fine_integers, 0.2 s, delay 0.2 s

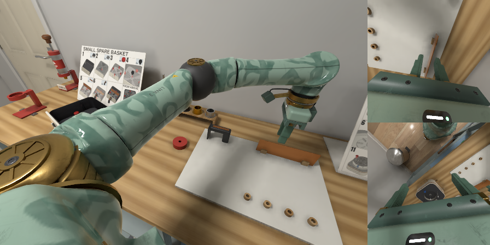R 347 -222 349, 0 0 -100, 0 100 0, 110. L 624 164 111, 0 -1 -100, 88 47 0, 28. Base. Head 52 37. Camera 143 68 450, 49 62 -61, 78 -62 0
34677,-22196,34917,6,-31401,-10,11000,62410,16370,11086,16172,26904,-82,2843,0,0,0,8996,6509

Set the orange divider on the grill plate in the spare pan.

34657,-22159,34935,4,-31408,-7,11000,63074,17801,6030,16282,26844,-92,2843,-3,8,2,8992,6509
